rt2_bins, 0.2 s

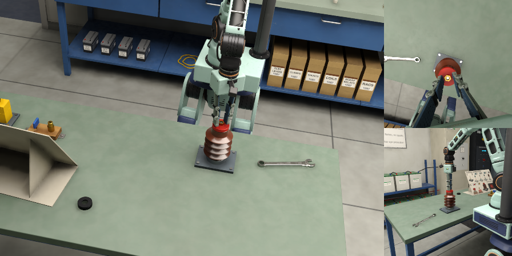R 463 77 194, 2 0 -100, 60 -80 1, 28. Base. Camera 1736 218 1205, -75 -14 -64, -25 97 8

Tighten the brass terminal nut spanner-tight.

0 128 128 128 126 130 212 204 128 128 128
